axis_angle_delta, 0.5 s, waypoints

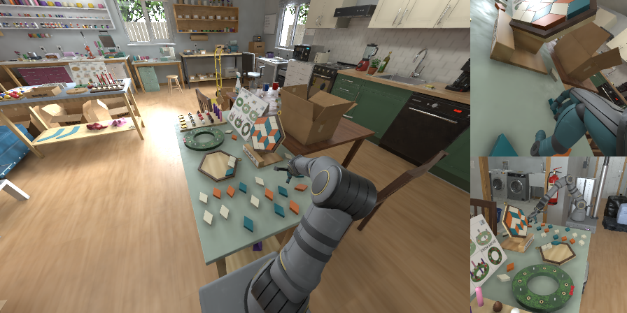R 442 -341 849, 2 0 -100, 68 -73 1, 28, tips 14 12 91, 13 67 91, 5 37 62. Base. Camera 27 134 1449, 72 -30 -63, -38 -93 1

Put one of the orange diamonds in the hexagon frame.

position: -5.5 -5.3 -2.2; rotation: -0.13 0.22 0.97 3.2; gripper: 2.8; thumb: 0.0 0.0 0.0; index: 0.0 0.0 0.0; middle: 0.0 0.0 0.0
base: 0.0 0.0 0.0
